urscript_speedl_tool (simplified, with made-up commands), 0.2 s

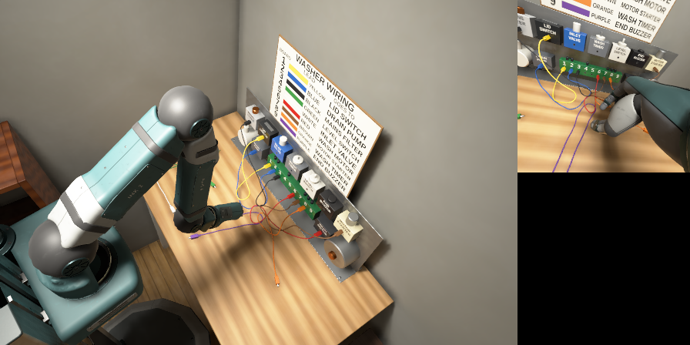R -28 981 560, -4 91 41, 98 -6 21, 15, tips 15 26 124, 15 68 125, 7 44 74. Base. Camera 1134, 6 80 59, 100 -7 0

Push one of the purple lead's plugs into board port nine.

speedl(in_tool([0.028, -0.086, 0.000, -0.01, -0.57, -1.10]), a=5)
rq_move(215)
set_thumb([0.000, 0.000, 0.000])
set_index([0.000, 0.000, 0.000])
set_middle([0.000, 0.000, 0.000])
set_base([0.000, 0.000, 0.00])
